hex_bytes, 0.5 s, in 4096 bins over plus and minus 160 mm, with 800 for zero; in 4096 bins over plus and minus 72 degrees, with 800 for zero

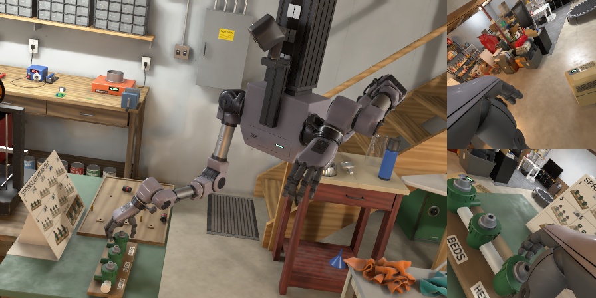R -232 1067 1680, 1 100 1, -92 1 -40, 67, tips 15 6 124, 24 88 125, 5 88 125, -11 40 66, -27 38 60. L 284 513 1147, 0 100 0, 63 0 78, 96, tips 15 12 123, 26 -105 124, 5 -106 125, -16 -106 122, -40 -102 103. Base. Camera 1148, 6 36 93, 99 -16 0

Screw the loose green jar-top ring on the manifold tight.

7F47EF7FA7FF7F71D24BC800800800800800800800800800800800800800800800800800800800800800000800800800800800800800800800800800800800800800800800800
